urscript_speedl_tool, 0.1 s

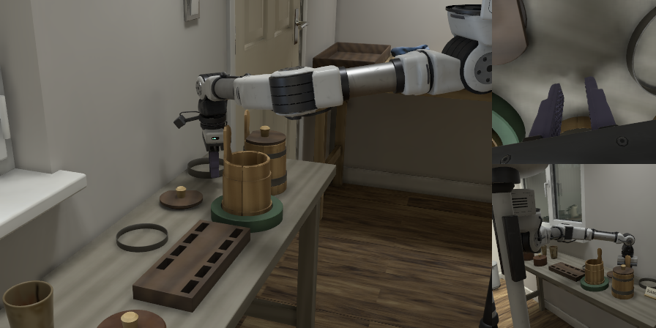R -83 563 1457, 1 100 0, -16 0 99, 26. Base. Camera 613, 0 35 94, 100 0 0

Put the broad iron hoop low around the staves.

speedl(in_tool([-0.010, 0.060, 0.001, 0.00, 0.01, -0.26]), a=5)
rq_move(196)
set_base([0.000, 0.000, 0.00])
